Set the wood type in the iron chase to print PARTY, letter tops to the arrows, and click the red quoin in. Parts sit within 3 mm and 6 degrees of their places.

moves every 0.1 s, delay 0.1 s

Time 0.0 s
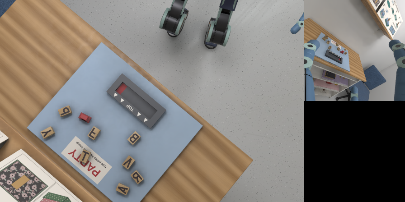C583 R582758344418507443444472578142t500418647i571541647m429541647e566703402

hold
B505499500
B516496500
B531493500
B544490499
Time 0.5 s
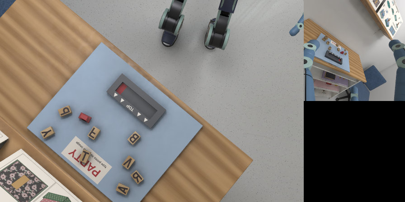C583 R580758341418507443444472578142t500418647i571541647m429541647e564703399

B553487499
B554487500
B550488500
B540491500
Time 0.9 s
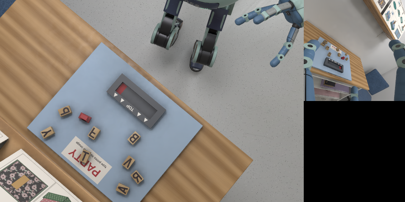C583 R565758319418507443444472578142t500418647i571541647m429541647e550703377

B526494499
B511497500
hold
hold
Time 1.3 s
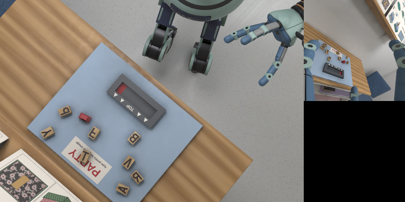C583 R562758313418507443444472578142t500418647i571541647m429541647e546703370

hold
hold
hold
hold
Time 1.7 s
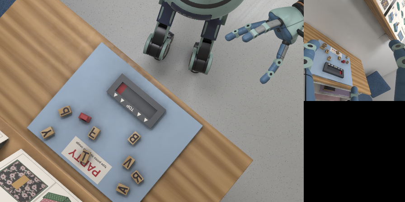C583 R562758313418507443444472578142t500418647i571541647m429541647e546703371

R494504496498502497500t500505500i495497500m505497500
R488508491495503494500t500512500i490494500m510494500
R482511488493504491500i490494500m510494500
R478513487492505489500t500509499i491495499m509495499
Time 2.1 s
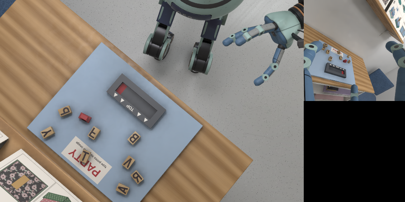C583 R558760311417509446445479581131t500426647i563536647m437536647e546703370

R475515486490506488500t500506500i491495500m509495500
R474516485489507487500t500506500i490495500m510495500
R474516486489507487500t500506500i490494500m510494500
R474515487488507487500t500507500i490494500m510494500
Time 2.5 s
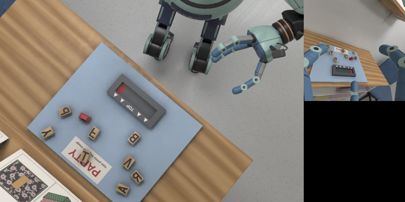C583 R546768304414518453453504588105t500436647i551529647m449529647e543703371

R474515489488507488500t500507500i490494500m510494500
R474515489488506488500t500508500i490494500m510494500
R475514489488506488500t500508500i490494500m510494500
R475513490488507488500t500509500i490494500m510494500
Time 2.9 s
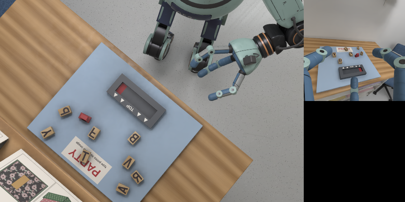C583 R536774300413525457463526590084t500444647i541523647m459523647e541703371

R476513491488507488500t500509500i491495500m509495500
R476513491487506488500t500511500i495497500m505497500
R476512491487506489500t500512500i496498500m504498500
R476511492487507489500t500505500
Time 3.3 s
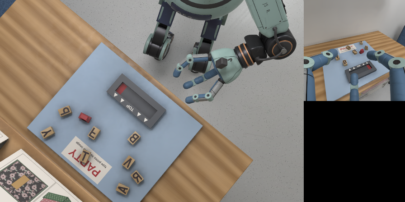C583 R524781295414533462481550585060t500458647i531518647m469518647e539703372

R477511492487507489500t500511497i483490494m517490494
R477511492487507489500t500504500i499500500m501500500
R477511493487507489500t500512497i488493495m512493495
R478511493487507489500t500499501i508505502m492505502
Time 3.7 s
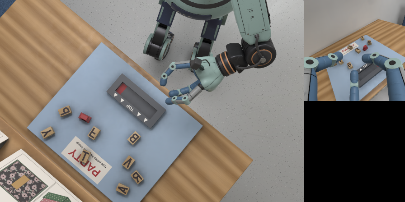C583 R513786292416540464500567574043t500467646i524514645m476514645e539702373

R478510493487507490500t500498501
R478509493486507490500
R479509493486506489500i504502501
R479509493487506489500
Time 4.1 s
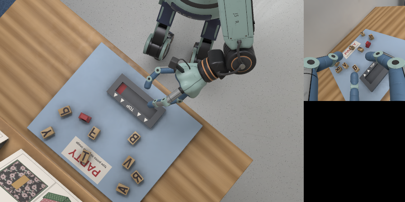C583 R505790289418545464517578560052t500465646i529517646m471517646e538702373

R479508494487507490500
R479508493487507490500
R479508493487507489500
R480507494487507489500
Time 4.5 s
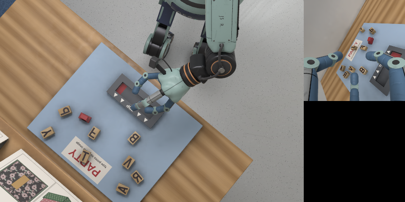C583 R495794286423552463538584539053t500465647i530517646m470518646e538703372

R480507494486507489500
R481506494487506490500
R488504496493504494500
hold
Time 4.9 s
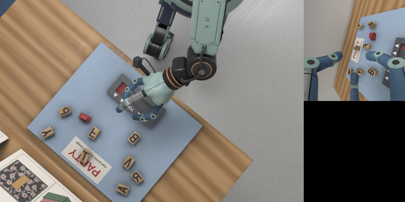C583 R487797283427555461552583521053t500465647i530517646m470518646e538703372

hold
hold
hold
hold
R492502498494503495500
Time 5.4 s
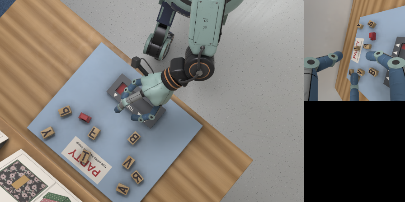C583 R487797283427555461552583520053t500465647i530517646m470518646e538703371

R484505495489506490500
R480506494487507488500
R480506494487507488500
R481506494488507488500
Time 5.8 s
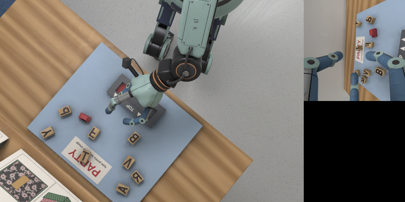C583 R480800281432560458566575500053t500465647i530517646m470518646e537703370

R482505494488507488500
R482505495488507487500
R482505495489507487500
R482505495489507487500
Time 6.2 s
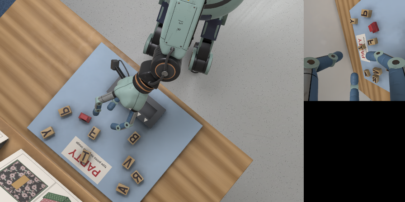C583 R472802278439564454578560481053t500465647i530517646m470518646e535704368

R483505495489507487500
R484505496490507487500
R484504496490507487500
R483504497490507486500
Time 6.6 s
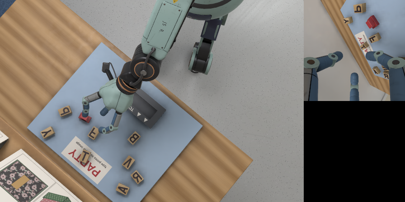C583 R466804276446568450584542466053t500465647i530517646m470518646e533705365

R483504497491507486500
R484504497491508486500
R485504497491508486500
R485503497492507486500
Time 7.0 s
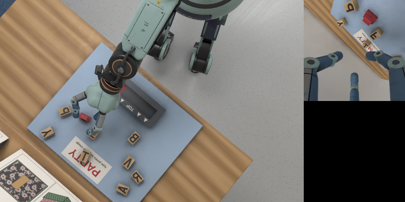C583 R458806275456571446585514450053t500465647i530517646m470518646e529707362

R485504498492507485500
R486504498493508484500
R486504499494508484500
R486504499494508485500
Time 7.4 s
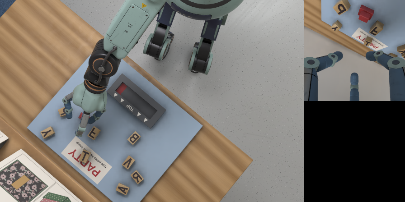C583 R453808274465574443581492441053t500465647i530517646m470518646e525708359

R486504499494508485500
R486503499494508484500
R487504499495507484500
R487504500495507484500
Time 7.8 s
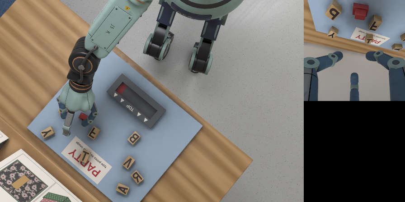C583 R448810273476576440568469434053t500465647i530517646m470518646e518711357

R487504500495508484500
R487504500496508484500
R488504500497508484500
R488504500497508484500
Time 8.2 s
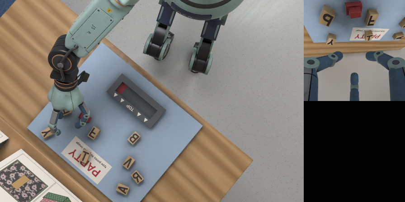C583 R442812273487577437550450429053t500465647i530517646m470518646e511714354

R488504501497508484500
R488504501497508484500
R488504500497508483500
R489505500498507483500
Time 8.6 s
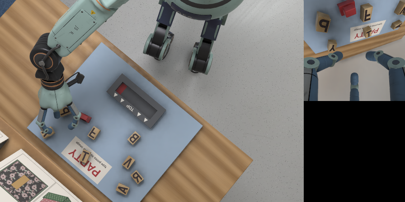C583 R438813273498576435527438427053t500465647i530517646m470518646e504719352

R488506501499507483500
R489505500499508483500
R489505500499508483500
R490505500499507483500
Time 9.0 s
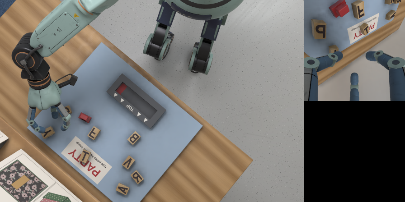C583 R433815273510574433502433426053t500465647i530517646m470518646e495725351

R490506500499507483500
R490506500500507483500
R490507500500507483500
R491507499500507483500
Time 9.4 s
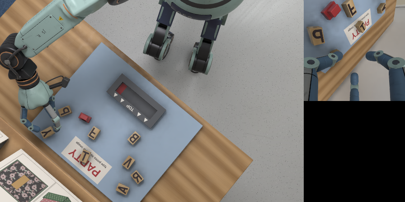C583 R429818273522569431474436428053t500465647i530517646m470518646e485734349

R491507499501507483500
R492508499501506483500
R492508499501506483500
R493508499501506485500
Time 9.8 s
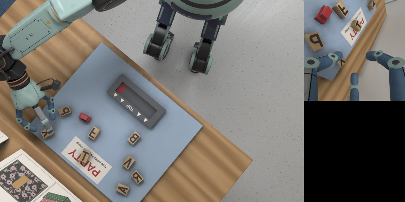C583 R425821273533563430451447430053t500465647i530517646m470518646e477744349

R495507499501505486500
R496506499501504488500
R497505499501503491500
hold
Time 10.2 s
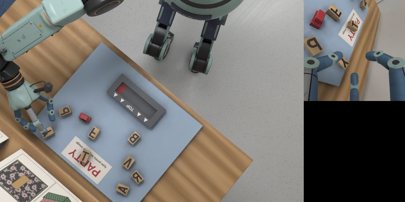C583 R424824272539558429439458433053t500465647i530517646m470518646e473749348

hold
hold
hold
R501507490
R502513482
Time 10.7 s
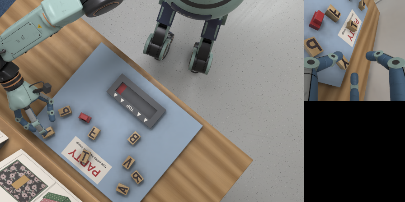C583 R424824272539558428438459433053t500465647i530517646m470518646e472751348

R502516485
R501515492
R500514497
R500513499t500505500i496498500m504498500
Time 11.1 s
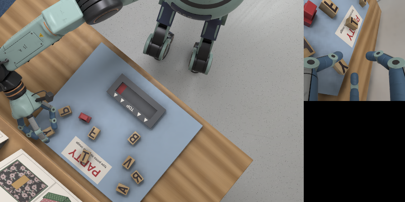C583 R424830267539558428438459433053t500465647i530517646m470518646e471756345

R500510500
R500508500t500505500i496498500m504498500
Rt500505500i496498500m504498500
Rt500504500i496498500m503498500
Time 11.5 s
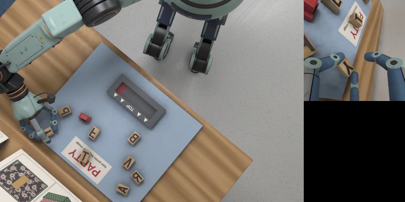C583 R424834266539558428438459433045t500470647i526515646m473516646e470759345

Rt500503500i497498500m504498500
Rt500502499i497498499m503497499
R502494501t500506498i494496497m507495497
R505488501
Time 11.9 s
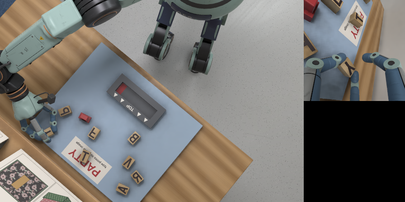C583 R424835266539558428438459433039t500472647i522513646m476515647e470758345

R514484503500498500500t500507498i494497498m508494497
R524482505500496499500t500507498
R534482507500495499500m506492498
R542484509500494500500
